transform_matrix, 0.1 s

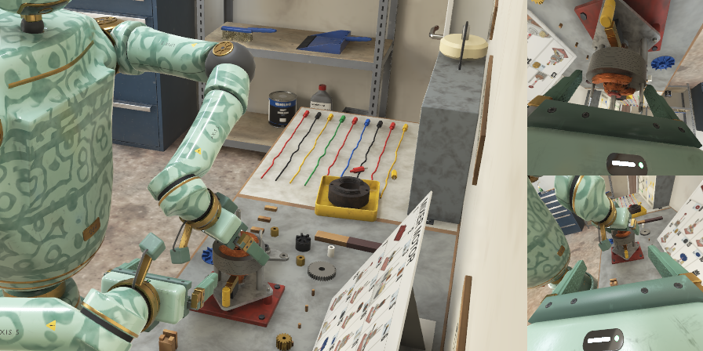R 433 -223 210, -4 95 -30, 100 4 0, 110. L 450 11 125, 29 56 -77, -89 46 0, 110. Base. Camera 818 -995 823, -27 84 -46, 95 32 2
right matrix: -0.012 0.999 -0.043 0.433 0.297 0.045 0.954 -0.223 0.955 -0.002 -0.298 0.210; gripper: 0.110
left matrix: -0.353 -0.890 0.290 0.450 -0.690 0.457 0.562 0.011 -0.632 -0.002 -0.775 0.125; gripper: 0.110
base: 0.000 0.000 0.000

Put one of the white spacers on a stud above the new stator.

right matrix: -0.012 0.999 -0.043 0.432 0.298 0.045 0.954 -0.223 0.955 -0.001 -0.298 0.211
left matrix: -0.353 -0.890 0.289 0.450 -0.690 0.456 0.562 0.012 -0.632 -0.001 -0.775 0.159
